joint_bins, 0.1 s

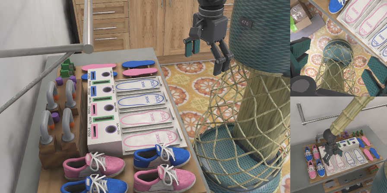R joints 149 -2 47 118 -26 -44 60, 498 141 312, -6 1 -100, 6 -100 -1, 112. Torso joints 672. Base. Camera 971 645 721, -37 -69 -63, -88 47 0

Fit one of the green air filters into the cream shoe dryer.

124 133 132 129 123 124 130 255 127 128 128 128
